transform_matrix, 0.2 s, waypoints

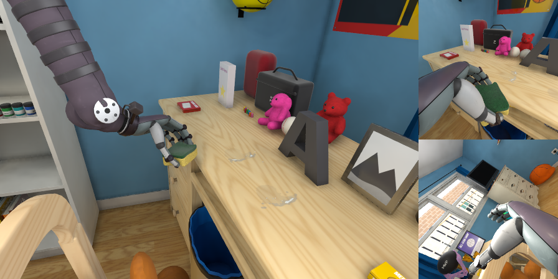R 540 28 995, 55 82 15, 83 -56 1, 114, tips 15 -24 137, 21 109 141, 4 109 141, -13 110 136, -28 111 118. L 377 633 811, 59 24 -77, 21 -97 -14, 71, tips 16 4 140, 21 -81 141, 4 -82 141, -12 -88 136, -28 -77 121. Camera 702 207 1146, -43 76 -49, 86 50 2
right matrix: -0.091 0.830 0.551 0.540 -0.123 -0.558 0.821 0.028 0.988 0.007 0.153 0.995; gripper: 0.114; thumb: 0.015 -0.024 0.137; index: 0.021 0.109 0.141; middle: 0.004 0.109 0.141; ring: -0.013 0.110 0.136; little: -0.028 0.111 0.118
left matrix: 0.779 0.207 0.591 0.377 0.076 -0.968 0.239 0.633 0.622 -0.142 -0.770 0.811; gripper: 0.071; thumb: 0.016 0.004 0.140; index: 0.021 -0.081 0.141; middle: 0.004 -0.082 0.141; ring: -0.012 -0.088 0.136; little: -0.028 -0.077 0.121

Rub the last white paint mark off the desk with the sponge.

right matrix: -0.092 0.830 0.550 0.541 -0.124 -0.558 0.821 0.028 0.988 0.007 0.154 0.995
left matrix: 0.795 0.261 0.548 0.416 0.126 -0.954 0.272 0.666 0.593 -0.147 -0.791 0.809; gripper: 0.056; thumb: 0.015 0.001 0.140; index: 0.021 -0.079 0.140; middle: 0.004 -0.080 0.140; ring: -0.012 -0.087 0.136; little: -0.028 -0.078 0.121
